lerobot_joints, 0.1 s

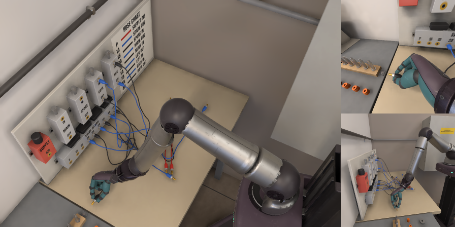R joints 7 65 5 94 -37 -31 65, 659 80 38, 19 60 -77, 95 -30 0, 2, tips 15 34 124, 16 58 125, 6 44 66, -10 42 59, -21 41 53. Torso joints 789. Base. Camera 245 507 1280, 16 -57 -80, -96 -27 0
{"j1.pos": 6.6, "j2.pos": 64.7, "j3.pos": 4.7, "j4.pos": 93.6, "j5.pos": -36.9, "j6.pos": -31.3, "j7.pos": 65.5, "grip.pos": 2, "thumb_x.pos": 15.3, "thumb_y.pos": 33.8, "thumb_z.pos": 124.1, "index_x.pos": 16.0, "index_y.pos": 57.7, "index_z.pos": 125.4, "middle_x.pos": 6.5, "middle_y.pos": 44.2, "middle_z.pos": 65.7, "ring_x.pos": -9.8, "ring_y.pos": 41.6, "ring_z.pos": 58.7, "little_x.pos": -21.4, "little_y.pos": 40.8, "little_z.pos": 53.2, "t1.pos": 789.1, "forward.pos": 0.0, "left.pos": 0.0, "turn_left.pos": 0.0}

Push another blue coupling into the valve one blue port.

{"j1.pos": 12.6, "j2.pos": 62.5, "j3.pos": 6.6, "j4.pos": 100.4, "j5.pos": -55.7, "j6.pos": -36.5, "j7.pos": 67.1, "grip.pos": 0, "thumb_x.pos": 17.3, "thumb_y.pos": 44.8, "thumb_z.pos": 121.1, "index_x.pos": 18.0, "index_y.pos": 47.7, "index_z.pos": 121.4, "middle_x.pos": 6.5, "middle_y.pos": 44.3, "middle_z.pos": 63.7, "ring_x.pos": -9.8, "ring_y.pos": 42.3, "ring_z.pos": 57.1, "little_x.pos": -21.4, "little_y.pos": 41.8, "little_z.pos": 51.2, "t1.pos": 789.0, "forward.pos": 0.1, "left.pos": 0.0, "turn_left.pos": 0.0}
